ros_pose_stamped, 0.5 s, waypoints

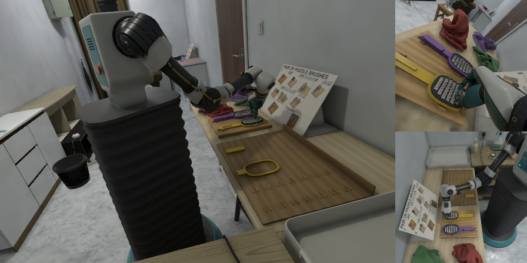R 564 -114 69, 0 0 -100, 43 90 0, 3, tips 16 34 124, 16 60 125, 6 44 74, -10 40 66, -21 39 60. Base. Camera -270 -858 525, 48 77 -42, 80 -58 -14
pose: {position: {x: 0.5636, y: -0.1138, z: 0.0693}, orientation: {x: 0.220, y: 0.976, z: -0.001, w: 0.001}}
gripper: {position: 0.0032}
thumb: {thumb_x: 0.0155, thumb_y: 0.0337, thumb_z: 0.1243}
index: {index_x: 0.0157, index_y: 0.0600, index_z: 0.1249}
middle: {middle_x: 0.0062, middle_y: 0.0437, middle_z: 0.0744}
ring: {ring_x: -0.0096, ring_y: 0.0400, ring_z: 0.0661}
little: {little_x: -0.0212, little_y: 0.0392, little_z: 0.0598}
base: {forward: 0.0000, left: 0.0000, turn_left: 0.000}

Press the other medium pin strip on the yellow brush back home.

pose: {position: {x: 0.5706, y: -0.1172, z: 0.0773}, orientation: {x: 0.219, y: 0.976, z: 0.000, w: -0.001}}
gripper: {position: 0.0042}
thumb: {thumb_x: 0.0155, thumb_y: 0.0333, thumb_z: 0.1244}
index: {index_x: 0.0153, index_y: 0.0606, index_z: 0.1258}
middle: {middle_x: 0.0062, middle_y: 0.0436, middle_z: 0.0744}
ring: {ring_x: -0.0097, ring_y: 0.0400, ring_z: 0.0662}
little: {little_x: -0.0210, little_y: 0.0392, little_z: 0.0599}
base: {forward: 0.0000, left: -0.0001, turn_left: 0.000}
